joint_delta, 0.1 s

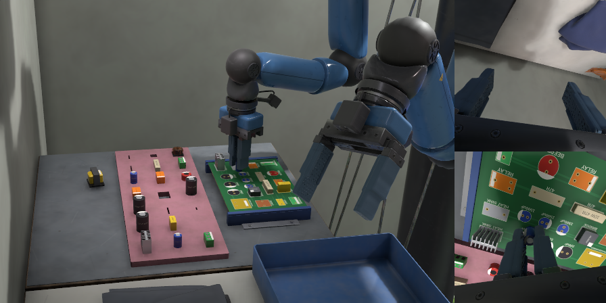R joints -2 -16 121 0 -105 -7, 334 -206 65, 0 0 -100, -16 99 0, 15. L joints 17 20 118 0 -94 -17, 606 379 315, 65 20 -73, -7 98 20, 94. Torso joints 735. Base. Camera 1130 908 700, -52 -75 -41, -83 55 3

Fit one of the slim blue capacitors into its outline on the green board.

R515475512500513490496 L500500499499500500500 B500500500
